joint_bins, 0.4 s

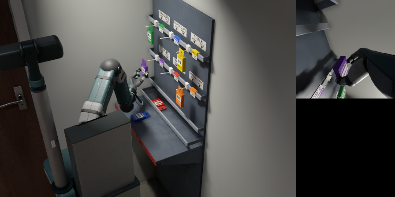R joints 49 54 107 -100 -117, 463 -512 246, -3 -78 63, 100 -5 -2, 32, tips 16 15 124, 15 78 125, 6 45 63. Torso joints 603. Base. Camera -1113 344 1287, 72 -40 -57, -50 -86 -3

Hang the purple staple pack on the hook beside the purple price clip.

132 134 116 133 128 44 128 128 128 128 128 128 128 128 128 128 128 128 128
